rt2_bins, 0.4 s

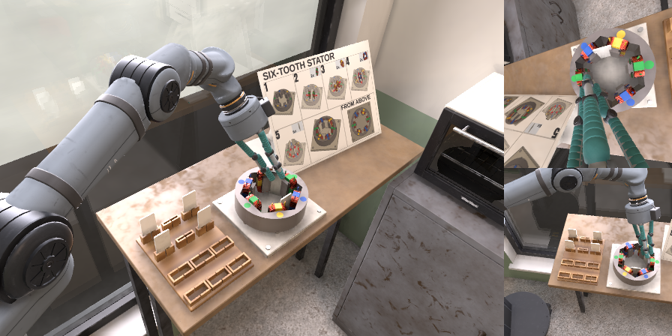R 757 -65 95, 13 -54 -83, -98 -21 -2, 18. Base. Camera 125 -336 727, 65 35 -67, 52 -85 6

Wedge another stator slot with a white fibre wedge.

0 127 129 139 129 130 130 200 128 128 128
